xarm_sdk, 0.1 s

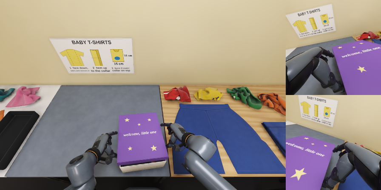R 397 -120 168, 7 42 -90, 99 4 9, 66, tips 18 -8 122, 29 105 124, 6 44 75, -13 41 67. L 351 143 162, 17 -41 -90, -97 -23 -7, 66, tips 18 8 122, 29 -105 124, 6 -43 75, -13 -40 67. Base. Head 0 49. Camera 128 0 798, 66 0 -75, 0 -100 0
right.set_servo_cartesian([396.9, -120.0, 168.1, 174.2, -24.6, 94.9])
right.set_gripper_position(586)
right.move_thumb(17.6, -8.3, 121.7)
right.move_index(29.0, 105.0, 123.7)
right.move_middle(5.6, 43.7, 74.7)
right.move_ring(-13.1, 40.6, 66.9)
left.set_servo_cartesian([351.3, 143.4, 162.5, -175.2, -25.6, -78.7])
left.set_gripper_position(586)
left.move_thumb(17.6, 8.3, 122.4)
left.move_index(29.0, -105.4, 123.6)
left.move_middle(5.6, -43.4, 74.6)
left.move_ring(-13.1, -40.3, 66.6)
base.move(0.0, 0.0, 0.0)
head.move(0.1, 48.7)

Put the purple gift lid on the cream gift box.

right.set_servo_cartesian([396.0, -116.9, 167.1, 174.3, -25.0, 94.2])
right.set_gripper_position(593)
right.move_thumb(24.4, -8.6, 121.8)
right.move_index(29.0, 104.6, 123.9)
right.move_middle(5.6, 43.7, 74.6)
left.set_servo_cartesian([349.9, 140.9, 161.6, -175.4, -26.0, -78.0])
left.move_thumb(24.3, 8.2, 122.5)
left.move_index(29.3, -105.3, 123.2)
left.move_middle(5.6, -43.4, 74.5)
left.move_ring(-13.2, -40.3, 66.7)
base.move(0.1, 0.0, 0.0)
head.move(0.0, 48.7)
